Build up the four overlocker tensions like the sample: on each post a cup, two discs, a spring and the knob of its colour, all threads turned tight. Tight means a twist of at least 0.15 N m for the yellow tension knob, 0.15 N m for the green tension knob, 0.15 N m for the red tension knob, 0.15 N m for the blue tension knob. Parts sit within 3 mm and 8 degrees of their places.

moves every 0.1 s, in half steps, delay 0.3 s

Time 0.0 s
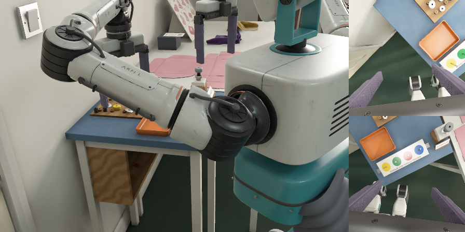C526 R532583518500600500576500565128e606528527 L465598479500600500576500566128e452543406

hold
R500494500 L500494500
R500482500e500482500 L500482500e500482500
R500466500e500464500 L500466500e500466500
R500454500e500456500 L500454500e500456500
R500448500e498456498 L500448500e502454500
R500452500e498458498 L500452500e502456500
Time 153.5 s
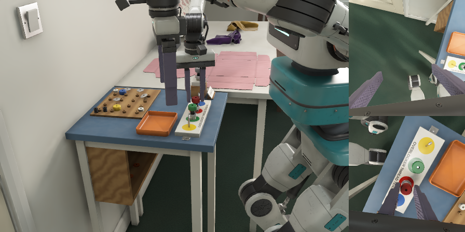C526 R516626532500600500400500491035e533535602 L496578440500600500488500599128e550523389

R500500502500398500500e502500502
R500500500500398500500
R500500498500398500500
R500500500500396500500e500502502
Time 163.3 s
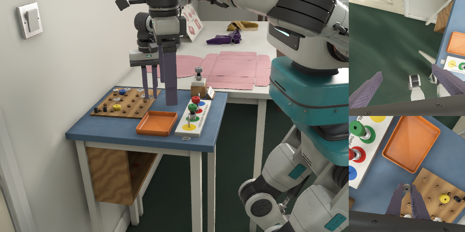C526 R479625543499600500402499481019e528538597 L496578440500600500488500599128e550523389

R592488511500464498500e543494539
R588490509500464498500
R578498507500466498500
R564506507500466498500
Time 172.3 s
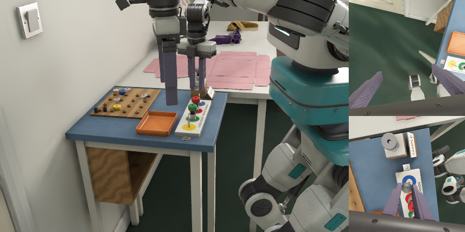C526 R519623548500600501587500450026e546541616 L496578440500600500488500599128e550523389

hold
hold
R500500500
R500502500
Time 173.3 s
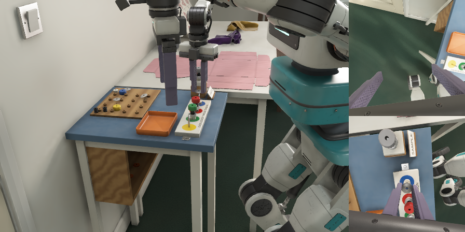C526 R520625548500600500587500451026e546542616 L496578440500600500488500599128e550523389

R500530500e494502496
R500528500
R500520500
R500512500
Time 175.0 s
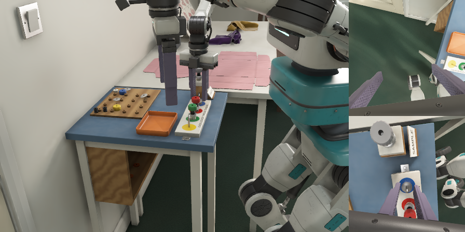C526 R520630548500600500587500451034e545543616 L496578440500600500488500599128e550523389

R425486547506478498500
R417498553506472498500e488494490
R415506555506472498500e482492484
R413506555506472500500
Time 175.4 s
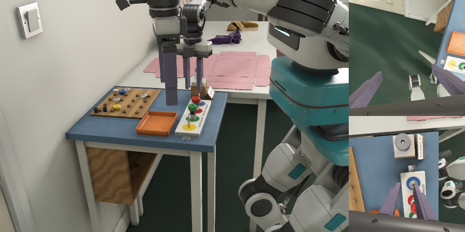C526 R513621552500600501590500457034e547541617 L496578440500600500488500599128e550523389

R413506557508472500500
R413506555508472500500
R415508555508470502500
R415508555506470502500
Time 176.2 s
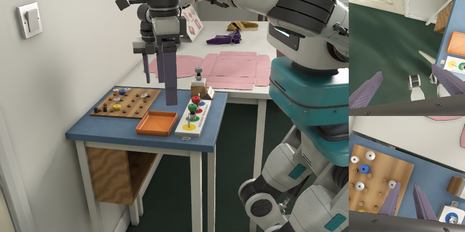C526 R476623576501599510600499498034e537541609 L496578440500600500488500599128e550523389

R427518547508470504500
R441524539508472504500
R460528525506476504500
R478528512504480504500
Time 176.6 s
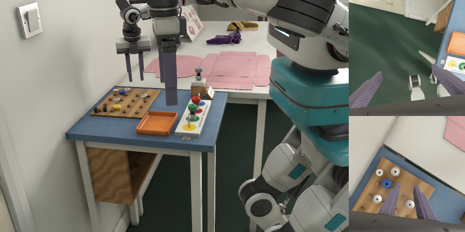C526 R457625588498599515598499520034e529545600 L496578440500600500488500599128e550523389

R490518506504488502500
R496506502502496502500
hold
hold
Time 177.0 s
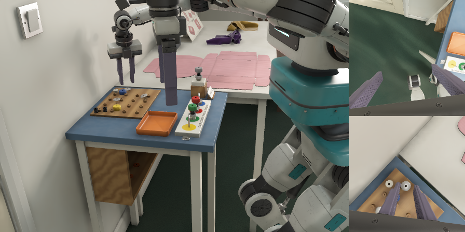C526 R448631594493598518593500537034e525549595 L496578440500600500488500599128e550523389

R500510500
R500518498
R500522498
R500520500
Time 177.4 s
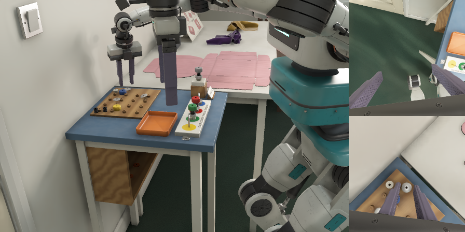C526 R447631594492598518592500539034e525550595 L496578440500600500488500599128e550523389

R500514500
R500510500
hold
hold
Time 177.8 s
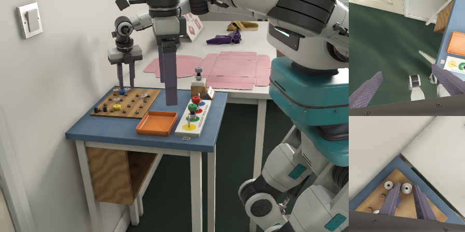C526 R447636594492598518592500539034e525552594 L496578440500600500488500599128e550523389

R500500500500500500487
hold
hold
hold
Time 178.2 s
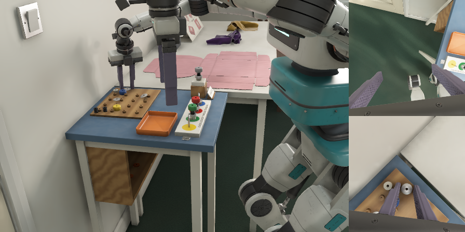C526 R447637594492598518592500539034e524552594 L496578440500600500488500599128e550523389

hold
R500500500500500500492
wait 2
R500482500
R504466498e504476506
R520456488e514468520
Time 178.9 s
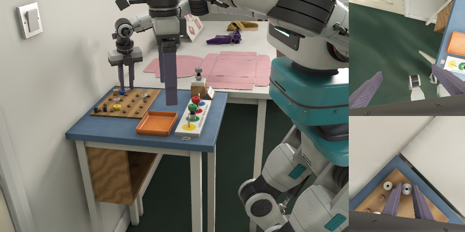C526 R447637594492598518592500539027e524552594 L496578440500600500488500599128e550523389

R538454475e525464532
R559464463500502498500e535466539
R579474451
R587484445500502498500
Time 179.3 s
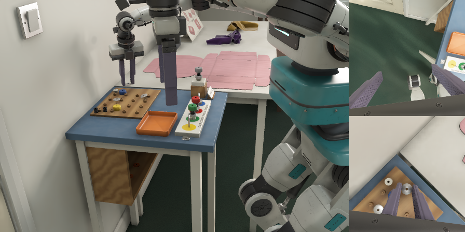C526 R450630592492598518592501539027e526548597 L496578440500600500488500599128e550523389

R589488445498504498500
R587490445
R587490443500502498500
R589490443500504498500
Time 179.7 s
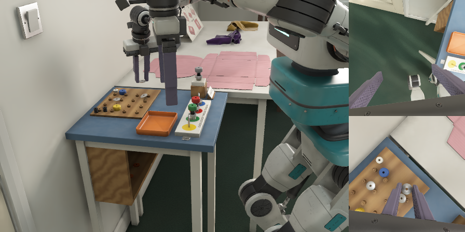C526 R467624582492598519593501538027e534542606 L496578440500600500488500599128e550523389

R589492443e514488510
R589492445e510486506
R589492443500502498500
R587492443500504498500
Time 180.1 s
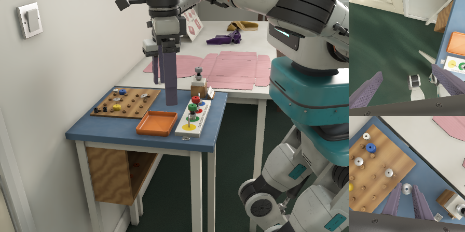C526 R487622569492598519593501536027e540540611 L496578440500600500488500599128e550523389

R585494445
R577498449498502498500
R565506459
R546514471500502498500
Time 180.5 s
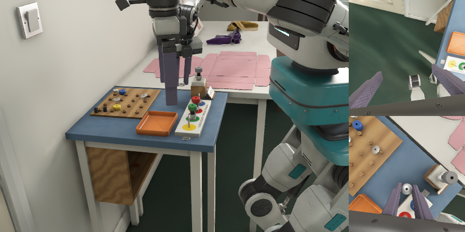C526 R506620557492598519594501534027e541537611 L496578440500600500488500599128e550523389

R526518482500504498500e484496482
R512512492
R504504498
hold
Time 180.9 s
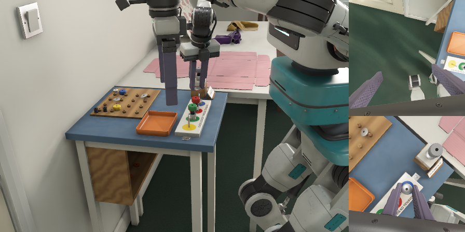C526 R519621549493598519595500533027e538537608 L496578440500600500488500599128e550523389

hold
R500504500
R500506500
R500508500
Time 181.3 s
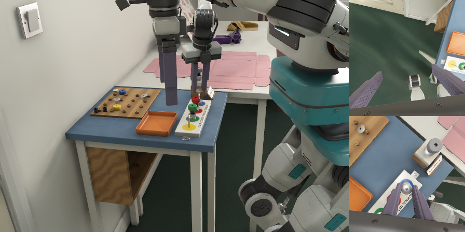C526 R520623548494598519595500532027e537536607 L496578440500600500488500599128e550523389

R500512500
R500518500
R500522500
R500524500
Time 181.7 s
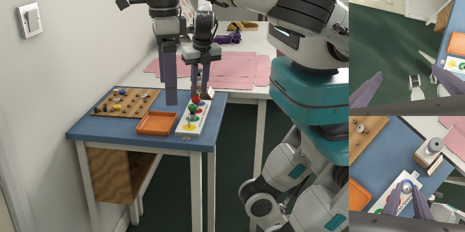C526 R520624548494598519595500532027e537537607 L496578440500600500488500599128e550523389

R500524500
R500522500
R500514500
hold
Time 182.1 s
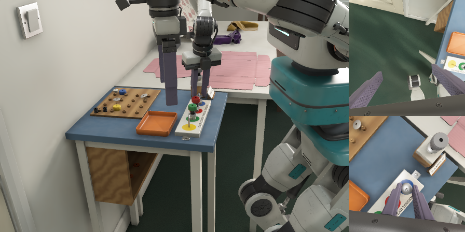C526 R520629548494598519595500532027e535539606 L496578440500600500488500599128e550523389

hold
hold
R500500500500500500510
R500500500500500500507
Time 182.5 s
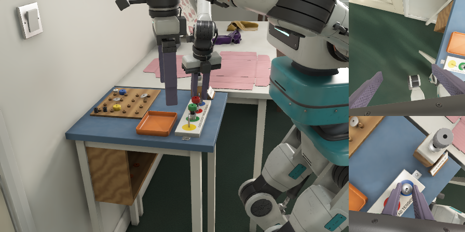C526 R520632548494598519595500532027e535540606 L496578440500600500488500599128e550523389

hold
hold
hold
hold
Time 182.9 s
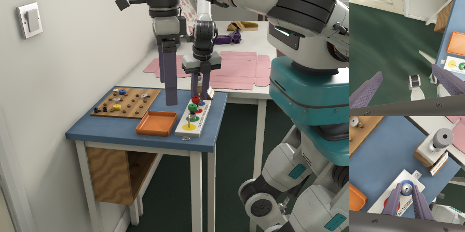C526 R520632548494598519595500532027e535540606 L496578440500600500488500599128e550523389

R500494500
R500484500
R500472500
R500458500
R482456498500496500487
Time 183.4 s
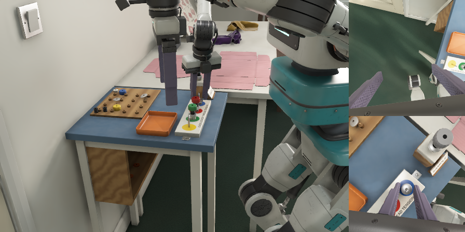C526 R520631548494598519595500532034e535540606 L496578440500600500488500599128e550523389

R452466497502490500500e496478488
R424482497504484500500
R404494496504480502500
R398502496504478504500
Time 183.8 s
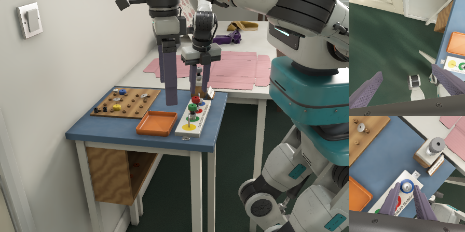C526 R518623548493598519594501533034e536537607 L496578440500600500488500599128e550523389

R396504494504478504500
R396506494504478504500e471500462
R396508496504478504500
R396508496504478504500
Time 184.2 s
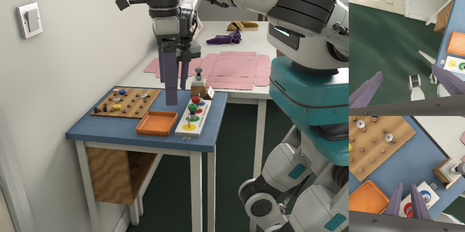C526 R499621547490597520589500546021e532536601 L496578440500600500488500599128e550523389

R394506494502478506500
R394506494502478506500
R396508496504478506500
R396508496504478506500
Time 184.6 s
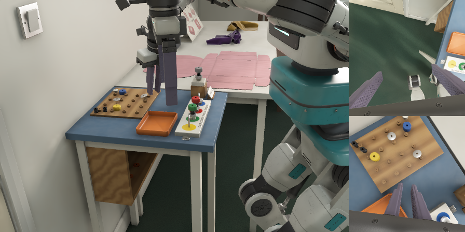C526 R476622546485597521580499560021e525537592 L496578440500600500488500599128e550523389

R396510494502478506500
R404514496502478506500
R418522497504478506500
R440526497504480506500
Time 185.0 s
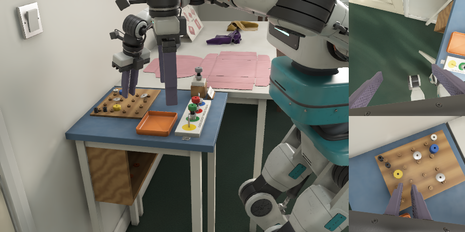C526 R453624545479596521569499572021e519541581 L496578440500600500488500599128e550523389

R464530497502482506500
R482524498500486506500
R492512500
hold
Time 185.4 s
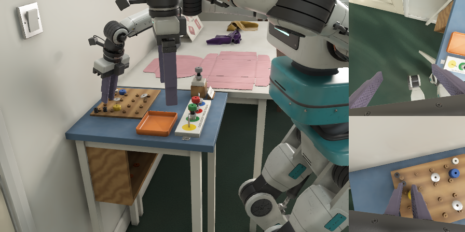C526 R435628544474595519557499582021e515548570 L496578440500600500488500599128e550523389

hold
hold
R500506500
R500512500
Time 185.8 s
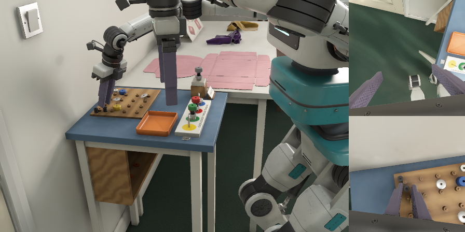C526 R433631543470594517551500586021e515550570 L496578440500600500488500599128e550523389

R500516500
R500516500
R500512500
R500506500
hold
